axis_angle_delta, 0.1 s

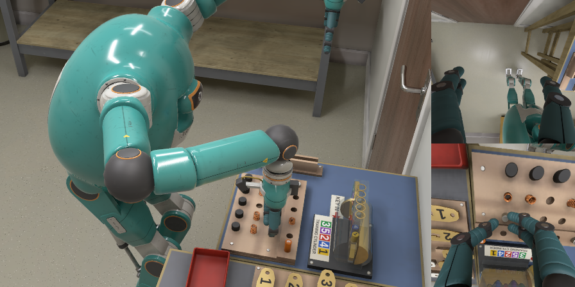R 434 -349 36, 1 -2 -100, -15 99 -2, 15, tips 0 -16 145, 12 15 146, -12 15 147. L 495 223 203, 0 0 -100, 0 -100 0, 126, tips 0 75 145, 12 -74 147, -12 -74 147. Base. Camera 492 -1180 974, -17 74 -65, 98 22 0

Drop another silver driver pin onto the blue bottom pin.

right position: 0.0 0.0 -0.2; thumb: 0.0 0.0 0.0; index: 0.0 0.0 0.0; middle: 0.0 0.0 0.0
left position: 0.0 0.0 0.0
